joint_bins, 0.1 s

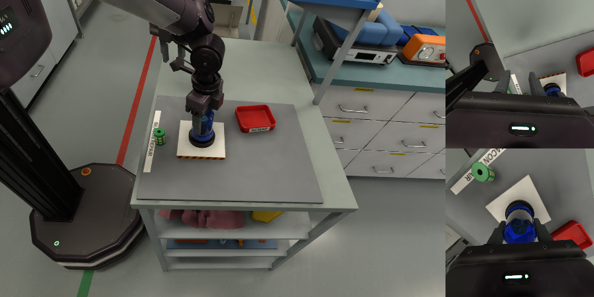R joints 117 2 -136 84 -47 31 -161, 529 -30 944, 0 0 -100, 44 90 0, 59. L joints 129 34 -127 117 -64 22 -121, 427 148 1014, 0 0 -100, 94 -34 0, 40. Torso joints 748. Base. Camera 530 -503 1436, 9 61 -79, 99 0 11

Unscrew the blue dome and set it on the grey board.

128 128 128 128 128 128 128 166 128 128 128 128 128 128 128 92 128 128 128 128
